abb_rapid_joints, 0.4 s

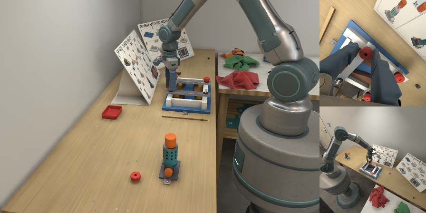R joints 37 34 104 -1 42 121, 460 -327 82, -1 0 -100, 38 -93 0, 38. Torso joints 165. Base. Camera 355 831 598, 12 -87 -48, -99 -13 0
MoveAbsJ [37.1,34.1,104.1,-0.5,42.1,121.1], vmax, fine, tool0;
g_MoveTo 38.0;
Set_torso [164.9];
Set_base [0.0,0.0,0.0];

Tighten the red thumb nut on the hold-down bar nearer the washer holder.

MoveAbsJ [35.5,34.0,104.2,-0.6,41.8,67.5], vmax, fine, tool0;
Set_base [0.0,0.1,0.0];
